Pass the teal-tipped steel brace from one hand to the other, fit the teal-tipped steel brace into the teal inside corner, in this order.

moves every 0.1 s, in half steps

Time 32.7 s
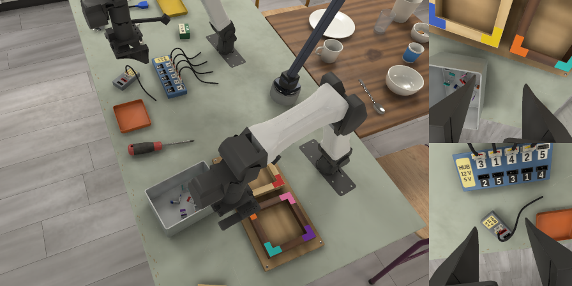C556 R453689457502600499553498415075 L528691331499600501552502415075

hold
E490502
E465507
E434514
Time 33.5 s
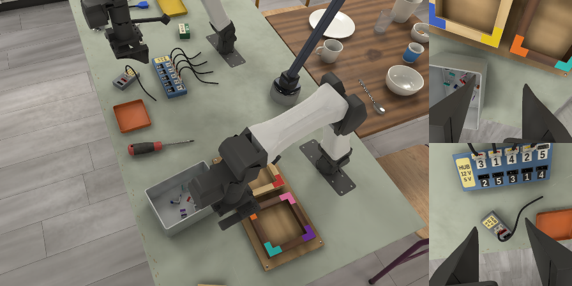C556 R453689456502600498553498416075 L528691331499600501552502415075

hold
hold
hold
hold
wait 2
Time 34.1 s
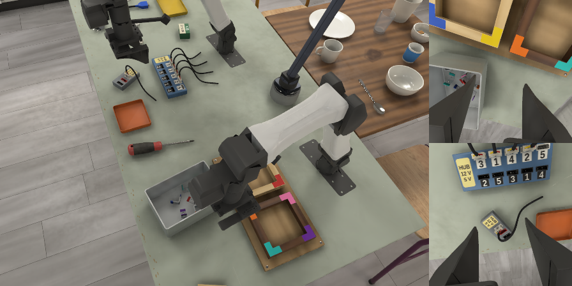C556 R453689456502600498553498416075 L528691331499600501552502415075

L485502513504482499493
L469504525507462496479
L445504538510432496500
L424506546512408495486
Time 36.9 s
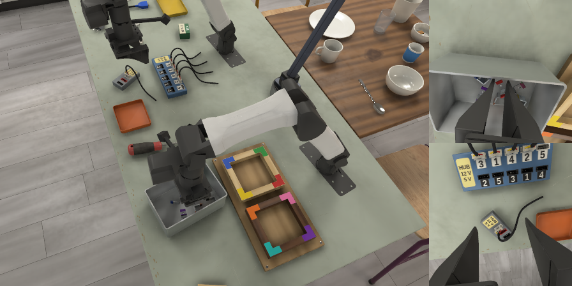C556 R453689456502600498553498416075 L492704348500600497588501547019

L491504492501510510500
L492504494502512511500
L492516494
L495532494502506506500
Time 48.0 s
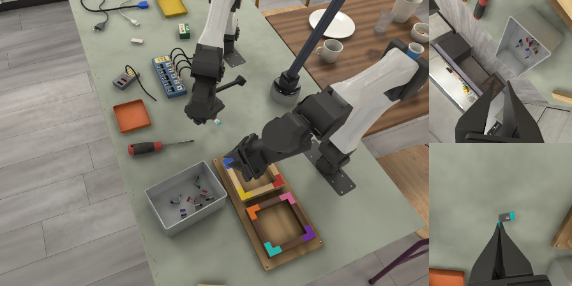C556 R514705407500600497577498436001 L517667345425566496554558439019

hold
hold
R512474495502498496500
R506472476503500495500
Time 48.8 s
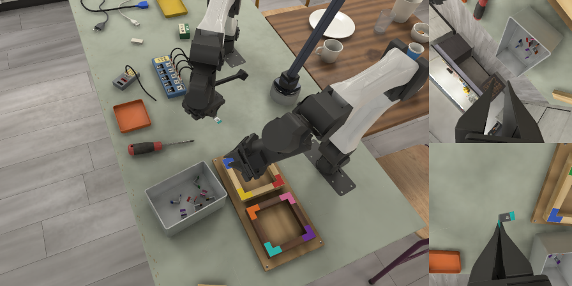C556 R512692397502599489573491432001 L518667345425566497554557438019

R484438386464580447500 L506484498505514493500
R491440388462588433500 L508478501503516495500
R497452377464590423500 L511476503503518495500
R500462361463588416500 L511478503504520496500
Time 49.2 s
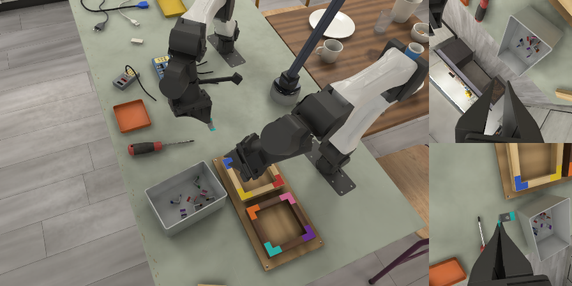C556 R508683384515594469539465415001 L517664344426567500551557436019

R499468348463582410500 L512480505506520495500
R496476345466576407500 L511482503506520495500
R493482354470564406500 L508484506506520495500
R491480366473554412500 L501490507504518496500
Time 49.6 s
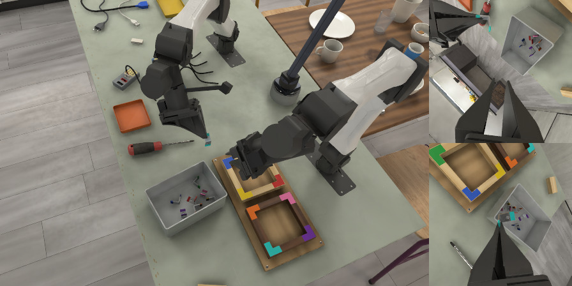C556 R506677366530578445492445417001 L518661344427568506547556432019

R491466388475540426500 L487510506504512496500
R491454412475528445500 L471530504504506496500
R494458439 L464538505
R494472460 L461538505
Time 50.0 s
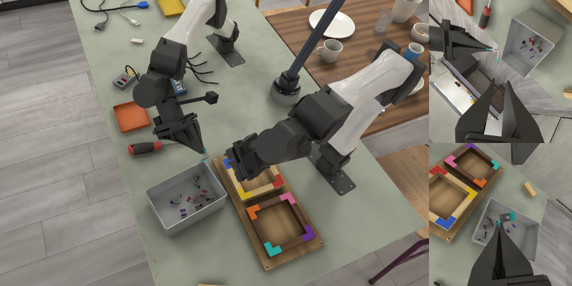C556 R506673353539562432463443427001 L516662344428569510545557431019

R495486473491504484500
hold
hold
hold
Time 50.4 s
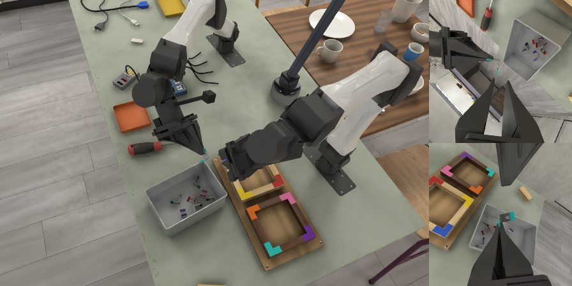C556 R506671352541559430459443428001 L514664345428568511544557431019

R494500487 L480508496501498501500
L473498497504498504500
L465496499505500506500
L457498500507500507500
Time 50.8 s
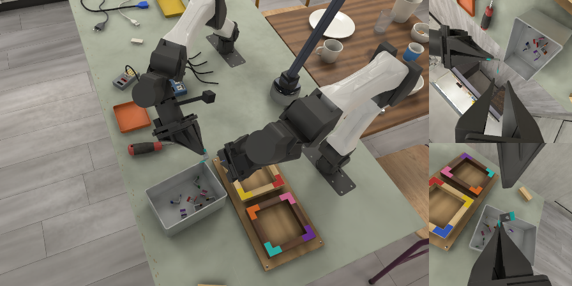C556 R506671352541559430459443429001 L513664345428568511544558432019

L460512500505498503500
L462526499504496502500
L465530499501496501500
L465534499
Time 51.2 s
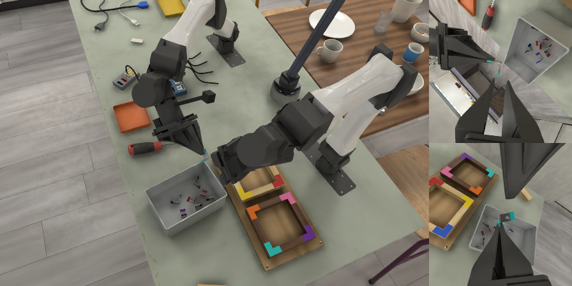C556 R506670352541559430459443429001 L509666345427568512544560433019

L467540499
L467542499500496497500
L467540499
L467538499
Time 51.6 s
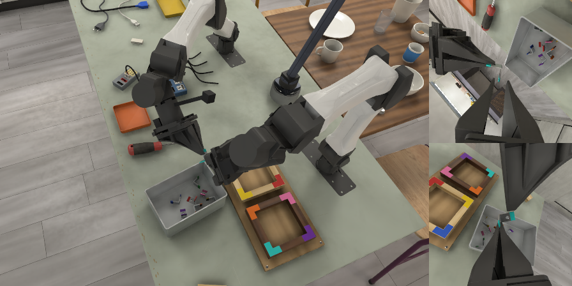C556 R506670352541559430459443429001 L506669346427568512544560433019

L469536498
L473532497
L480528496
L486524496
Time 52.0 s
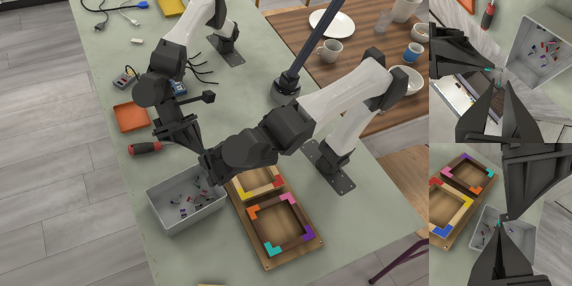C556 R506670352541559430459443429001 L503671346427567512545560433019

hold
hold
L492522499500498497481
hold
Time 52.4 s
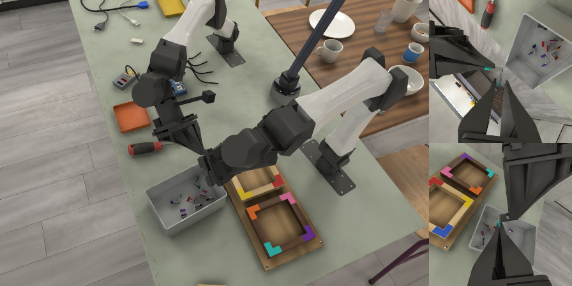C556 R506670352541559430459443429001 L503671346427567512544560434004

hold
hold
R492500488495500497511
hold
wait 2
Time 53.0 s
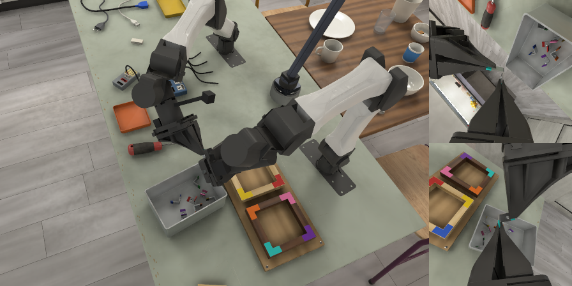C556 R506671351541559430459443429003 L503671346427567511545560434001

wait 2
R495500494497500497500
R493488519502498496500
R491476548504496496500
R485464564506496495500
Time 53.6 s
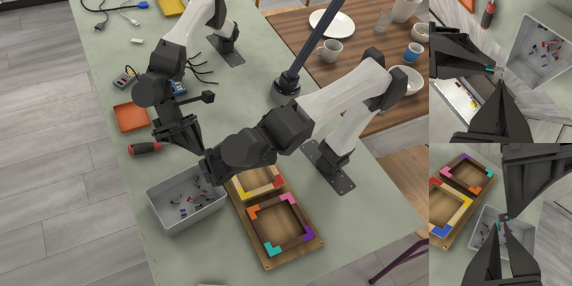C556 R505670352541558430459443429012 L503671346427567512545560434001

R482456573
R488446562
hold
hold
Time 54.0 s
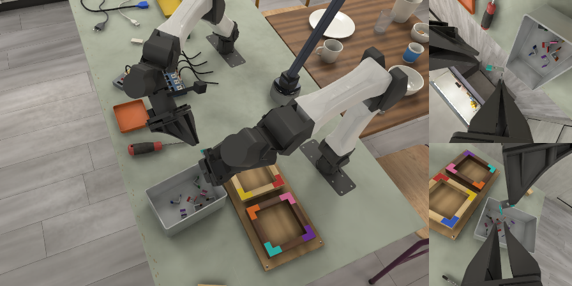C556 R501668358541560431458446428012 L503671347427567512545560434001

R514472525
hold
hold
R494480527495498507500 L508520488489506491500
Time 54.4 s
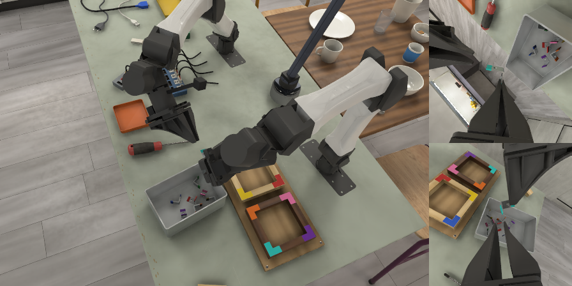C556 R501667359542560432458446427012 L503671347427567512545560434001

R479484540493500517503 L522522480478514485500
R468488579499500523500 L543528467460530476500
R459488617504500529503 L562532458447544467500
R449484641505500536500 L575534455434562462500
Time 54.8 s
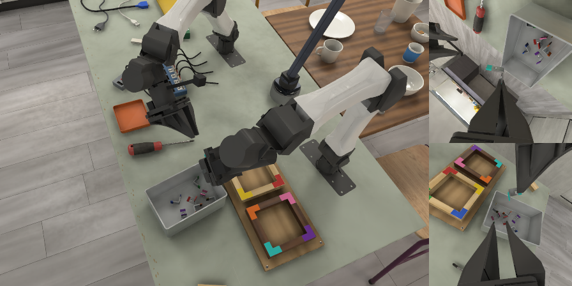C556 R499670366540563434460447425018 L506673344431572510541550424001

R447482657503496540500 L586540453428576455500
R450486667506492540500 L598548451425586449500
R453496670510490539505 L605552447428594443500
R456504670513486536500 L615558449434604438500
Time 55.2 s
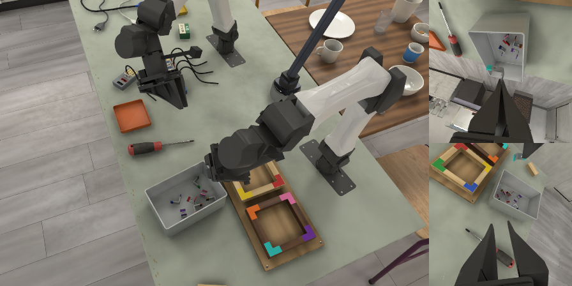C556 R491667387529569434468442425023 L516677338446584504519516403001

R460508672515484535500 L619560450442610434500
R463510675517482531500 L621554446450616432500
R468508678518480529505 L620548442456620432500
R471506678518476527500 L620548442465624430500
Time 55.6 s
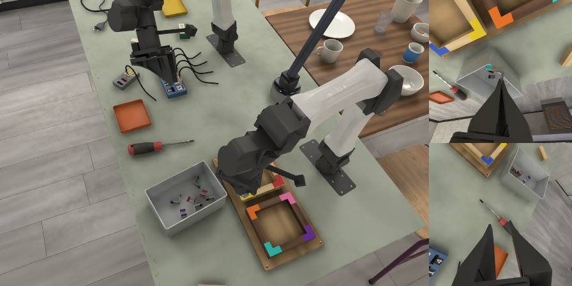C556 R482667409521576438479442422028 L529683331469595499475491404001

R477504676518474524500 L619546445474626429500
R477496664516474524500 L614538447478622434500
R480490646513474523500 L604528445484612442500
R487488615510476518500 L580532445484592458500
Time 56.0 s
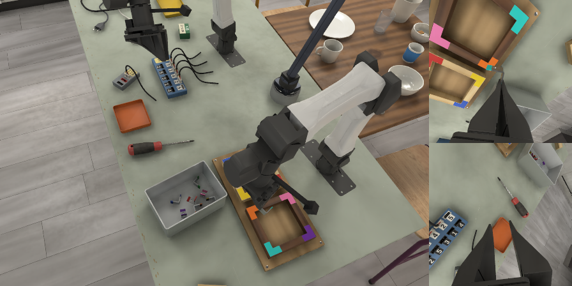C556 R475667430517581444489445417028 L542688324495600496428493431001

R495488585508478515503 L557538444485572474500
R501486555 L541542450
L525544453
L512540460
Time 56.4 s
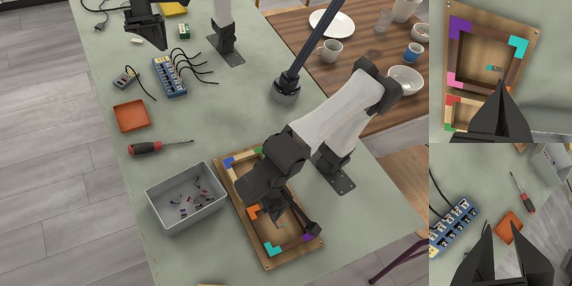C556 R474667439518583447497447416031 L552696319508600495412504452001

L504532465
L499518472
L494504476488506508500
hold
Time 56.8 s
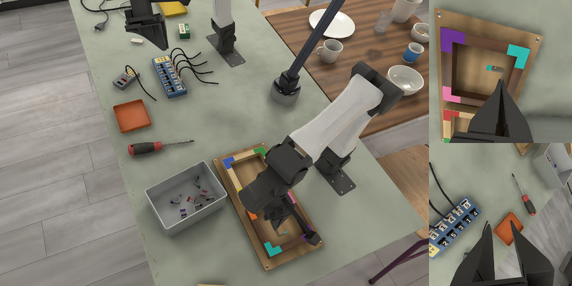C556 R475668440519583447499447415031 L553701317507600493410503456001

hold
L496508490494506500500
L498522494496506496500
L498530494496508493500
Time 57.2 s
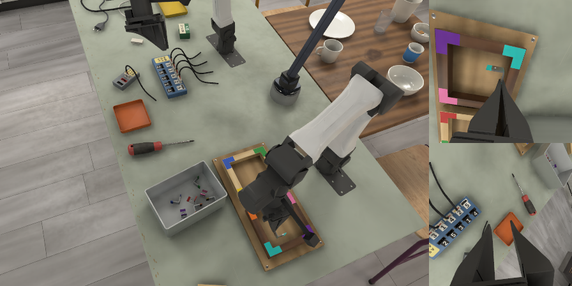C556 R475668440519583447499447415031 L552702316506600492410502457001

L498536494495508491500
L498540491
L499542493495506494500
L498540494
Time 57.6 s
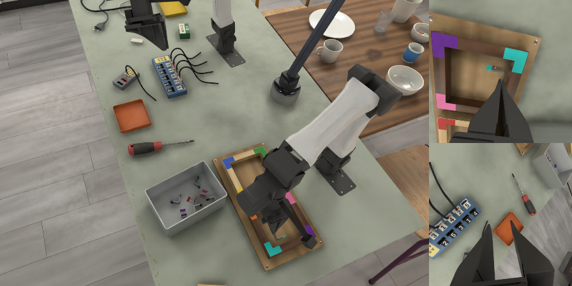C556 R475668440519583447499447415031 L552705316508599491409504458001

L498540494
L496540496
L495540494
L496540496
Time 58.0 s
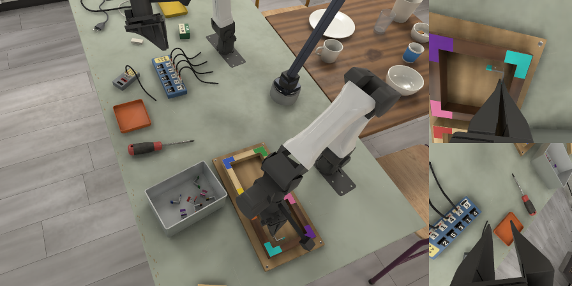C556 R475668440519583447499447415031 L553709316508599491409504458001

L496540496
L496536496
L496532496
hold
